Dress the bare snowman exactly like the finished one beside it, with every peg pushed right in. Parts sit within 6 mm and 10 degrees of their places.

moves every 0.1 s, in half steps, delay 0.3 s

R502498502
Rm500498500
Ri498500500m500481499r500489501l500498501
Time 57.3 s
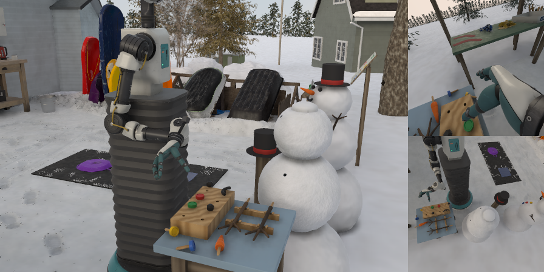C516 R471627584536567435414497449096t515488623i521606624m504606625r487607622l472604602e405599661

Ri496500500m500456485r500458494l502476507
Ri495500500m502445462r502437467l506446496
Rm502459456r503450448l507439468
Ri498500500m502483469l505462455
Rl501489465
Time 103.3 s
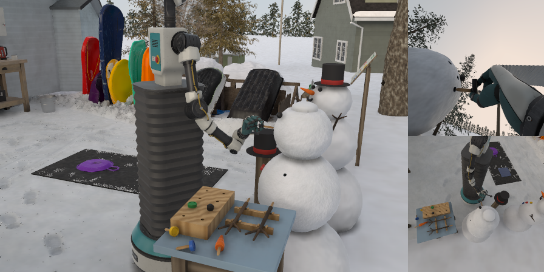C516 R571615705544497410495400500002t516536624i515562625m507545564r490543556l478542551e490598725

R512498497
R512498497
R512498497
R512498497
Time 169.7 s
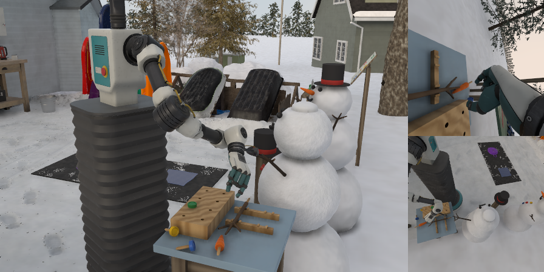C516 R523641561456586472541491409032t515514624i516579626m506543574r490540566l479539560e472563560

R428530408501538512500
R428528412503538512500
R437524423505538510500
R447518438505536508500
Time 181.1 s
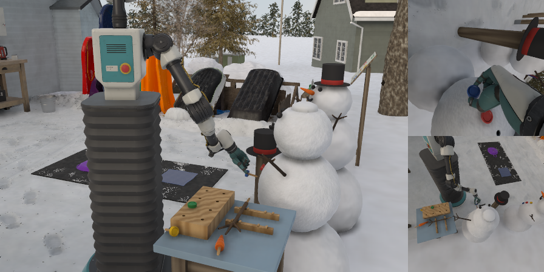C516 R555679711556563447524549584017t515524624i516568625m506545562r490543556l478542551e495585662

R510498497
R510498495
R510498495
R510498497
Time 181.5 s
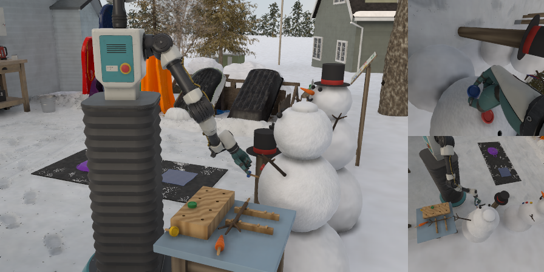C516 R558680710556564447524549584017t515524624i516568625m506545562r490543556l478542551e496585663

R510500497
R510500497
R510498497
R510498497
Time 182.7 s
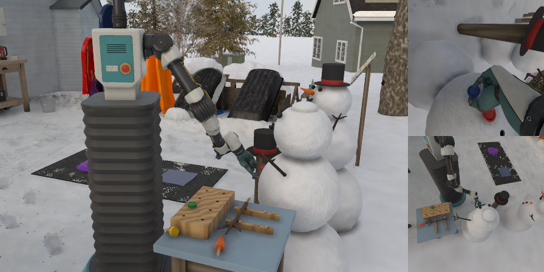C516 R565681707556564447524549584017t515524624i516568625m506545562r490543556l478542551e498584665

R510500495
R510500495
R510498497
R510498497
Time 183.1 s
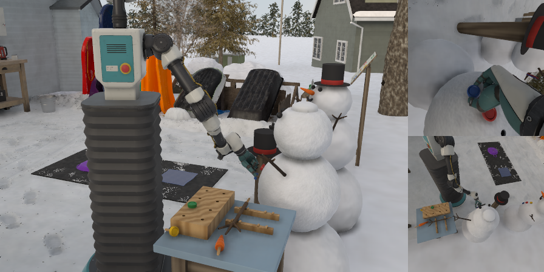C516 R567682706556564447524549584017t516524624i516568625m506545562r490543556l478542551e498584666

R510498497
R514500495
R498496500
R496496500t499518496i501485496
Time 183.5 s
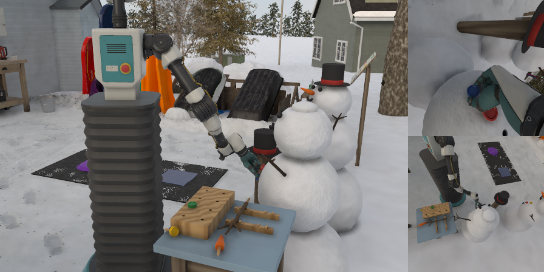C516 R568682706556564447524549584017t518523624i516568625m506545562r490543556l478542551e498584667

hold
hold
hold
hold
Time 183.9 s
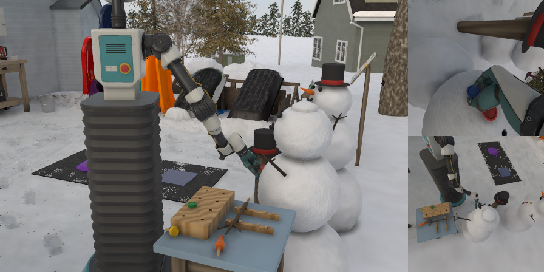C516 R568682706556564447524549584018t517523624i516568625m506545562r490543556l478542551e498584667

R498498500t500509498i501491498
Rt500499500i500499500
R498500500t500498500i500502500
Rt500496500i500504500
Rt500494500i500508500m500499503r500499502l500499501
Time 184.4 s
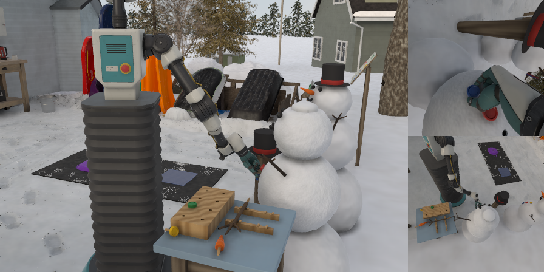C516 R568682706556564447524549584019t517523624i515568625m506545562r490543556l478542551e498584667

R496494502t499493500i500509500m500499507r500500504l501497503
R479482514t498494500i500509500m500498507r500499504l500499504
R458470528t498499500i500503500m500499507r500497504l500499503
R445462537t499502500i500499500m500500505r500498504l501499505
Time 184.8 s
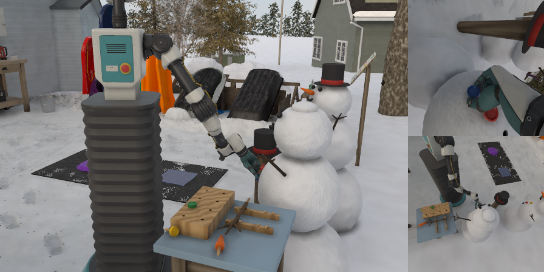C516 R568682705556564447524549584026t517518624i516574625m506544564r490542557l478541551e498584667

R443458537502502496500i499497500m500501504r500499505
R455446534507504485500t500502500l501500504
R466434529514506475500i500499500
R480426524516508471500r500500501
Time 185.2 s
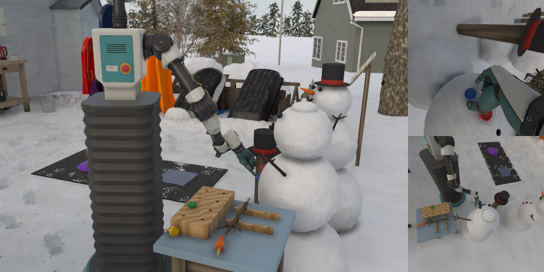C516 R559676711556563447524549584029t515516624i515578625m506543573r490540564l479539558e498583662

R490424523516508471500
R502432524514510477500
R510448523513510483500
R509468515
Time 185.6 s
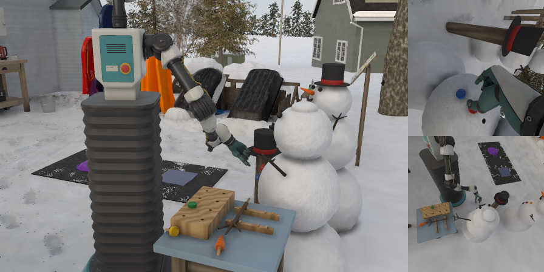C516 R555663716564558450535535587028t515517624i515577625m506544574r490540566l479539559e498580656

hold
hold
hold
hold
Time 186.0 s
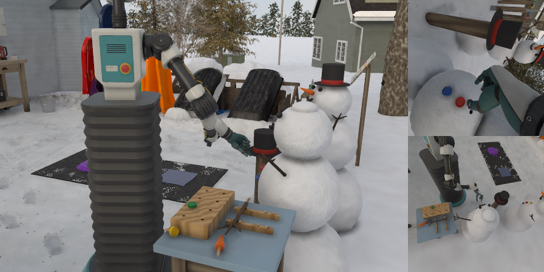C516 R557656719566556450542527587028t515517624i515577625m506544574r490540566l479539560e499579656

R498498502 B499500495
B497500487
B496499477
B494498468
B492498459
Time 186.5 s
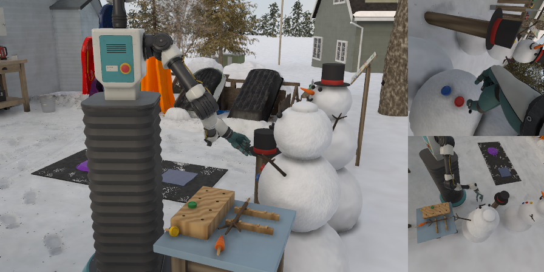C516 R557656716566556449543528586028t515517624i515577625m506544574r490540566l479539560e499579654

B490499450
B488499442
B487498436
B486498431
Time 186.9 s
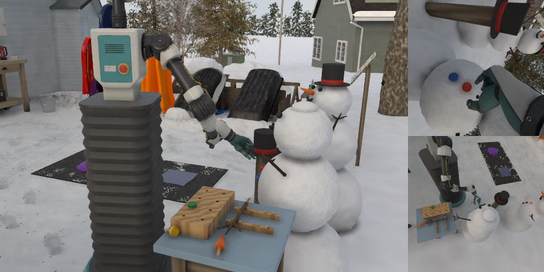C516 R560657695559556442553528580028t515517624i515577625m506544574r490540566l479539560e495579641

B486498426
B485498422
B484498419
B484498418
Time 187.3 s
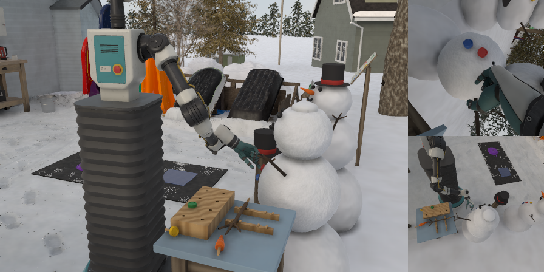C516 R559656658546556431568528568028t515517624i515577625m506544574r490540566l479539560e484579618

B484498417
B484498418
B484498421
B485498424
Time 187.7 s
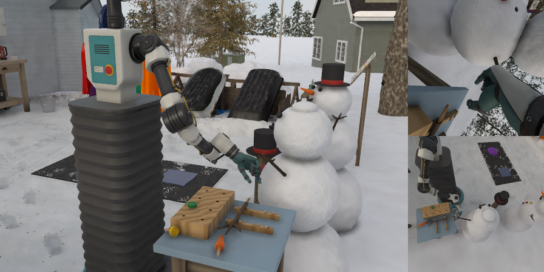C516 R550656620531556423581528552028t515517624i515577625m506544574r490540566l479539560e466579594

B486498429
R500496504 B487498433
B488498439
B489498446
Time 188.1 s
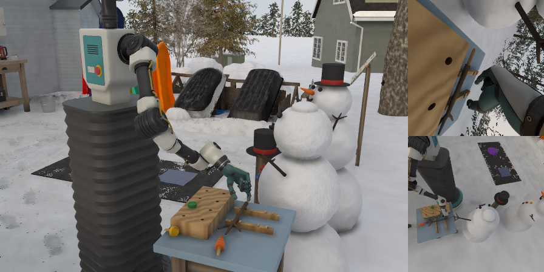C516 R529656578510556418591527530028t515517624i515577625m506544574r490540566l479539560e444579577

B491499454
B493499462
B495499471
B496499481
